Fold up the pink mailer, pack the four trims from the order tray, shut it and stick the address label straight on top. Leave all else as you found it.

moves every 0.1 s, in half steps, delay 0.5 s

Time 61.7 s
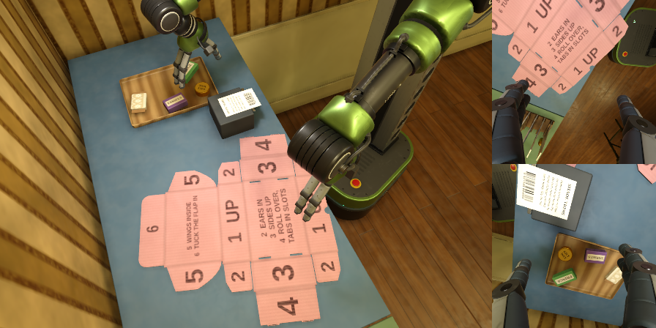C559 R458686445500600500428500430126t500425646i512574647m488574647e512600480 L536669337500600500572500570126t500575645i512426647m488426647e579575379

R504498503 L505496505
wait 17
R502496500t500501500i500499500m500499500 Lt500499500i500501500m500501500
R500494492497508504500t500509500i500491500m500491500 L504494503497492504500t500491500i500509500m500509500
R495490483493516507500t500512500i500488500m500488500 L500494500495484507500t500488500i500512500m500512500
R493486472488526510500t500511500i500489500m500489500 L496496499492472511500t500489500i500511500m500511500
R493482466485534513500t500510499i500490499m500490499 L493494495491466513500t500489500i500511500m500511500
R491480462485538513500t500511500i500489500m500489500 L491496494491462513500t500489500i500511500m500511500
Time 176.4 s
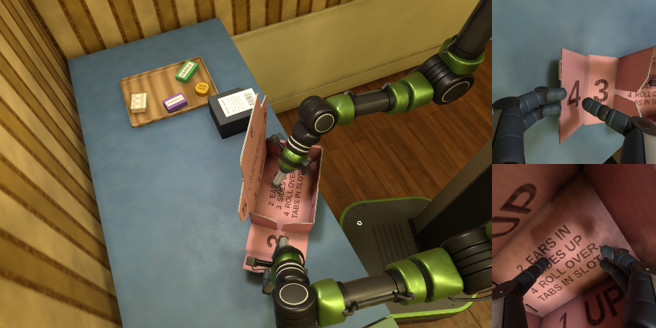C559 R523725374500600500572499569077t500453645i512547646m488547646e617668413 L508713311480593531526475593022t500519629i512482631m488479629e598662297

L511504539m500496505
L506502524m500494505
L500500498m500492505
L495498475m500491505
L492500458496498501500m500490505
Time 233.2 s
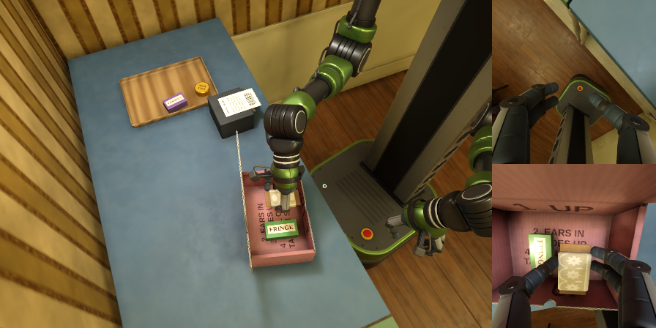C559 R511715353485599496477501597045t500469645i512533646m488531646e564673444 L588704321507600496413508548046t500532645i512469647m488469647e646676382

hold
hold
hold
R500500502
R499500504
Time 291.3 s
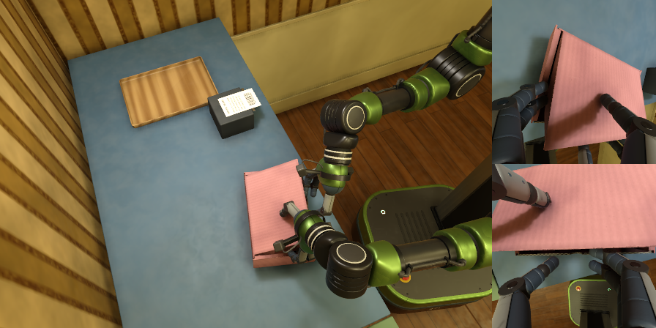C559 R535704346474595483486513598045t500469645i512531647m488529647e623664414 L518703326474593525470467589077t500548645i512454647m488454647e623661312

R507462597 L500522498471492494500t500497501
R500462602 L500526498473494493500i500501501m500493499
R495468595 L502526498477496493500t500495501i500503501m500498499
R493474578 L502524498t500490500i500506500m500505500
R495484548 Lt500488500i500508500m500509501
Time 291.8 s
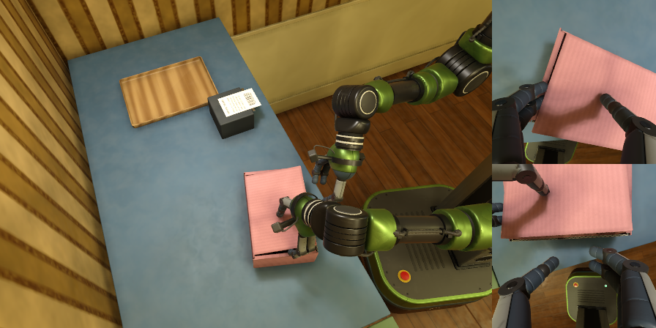C559 R541699356474595483486514598044t500469645i512531647m488529647e631666420 L518705327474597501464490593078t500548645i512453646m488452647e624661316

R500492520 L505516495496498497500t500489499i500507499m500511501
Lt500493500i500504500m500513501
Lt500499500i500499500m500511501
Lt500502500i500497500m500508501
Lt500503500i500496500m500506501
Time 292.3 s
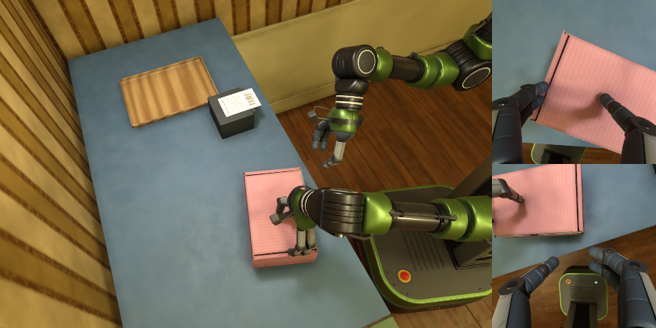C559 R541692377474595483486514598044t500469645i512530647m488529647e633667424 L517706327476596487461502592076t500545645i512457647m488448646e623661318

Lt500504500i500496500m500505501
R498500500
Lt500505501i500497500m500504501
hold
Lt500505501m500503501
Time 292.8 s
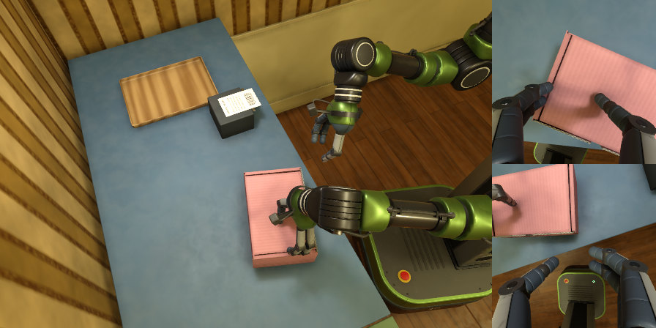C559 R541691378474595483486513598044t500469645i512530647m488529647e633667424 L517706327477596486461504592067t500540645i512460646m488451646e623661318

hold
Li500499500
hold
R497500505502496502500t500508500i500491500m500491500 L504502501
R489498516506488509500t500511500i500487500m500488500 L504486501t500504500
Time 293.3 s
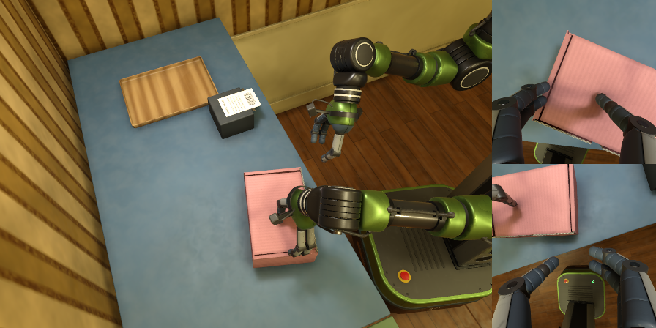C559 R541691378474595483486513598044t500469645i512530647m488529647e633667424 L517706326477596486461504592071t500542645i512456646m488452645e623661318

R480496527513480517500t500511500 L502466498502504500500
R475494536518472522500t500503499i500497499m500497499 L499446494502510498500
R474494540520468524500t500510497i500492497m500492497 L500448488503518496500t500502500i500499500
R471494543521468527500t500502499i500498499m500498499 L499464484502526492500t500501500
R471494541521468527500t500509498i500492498m500492498 L500482482502532490500m500499500
R469494543521468527500t500513495i500488497m500489497 L498488481502534490500
R469494543521466527500t500499501i500501501m500501501 L498490481502534490500
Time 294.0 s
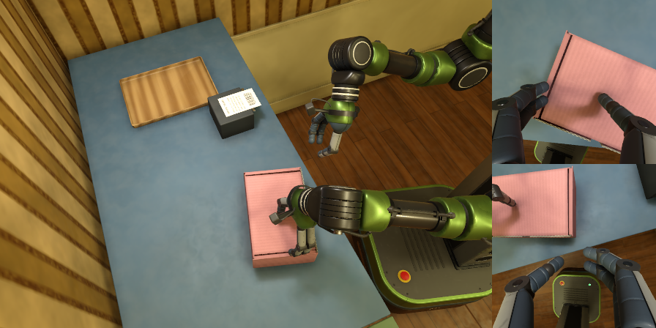C559 R538691381469594486478508597023t500479645i512519647m488519647e632667424 L517703327477596487462504593074t500546646i512455646m488454646e622661317

R471496543521466527500t500504500i500497500m500497500 L498490481502534490500
R471496543521468527500t500491505i500508503m500508503 L498490481502534488500
R471498543521468527500t500494503m500505502 L498490481502532488500
R469498543521468527500 L497490485502528490500
R471500543522468525500 L498492487501522494500
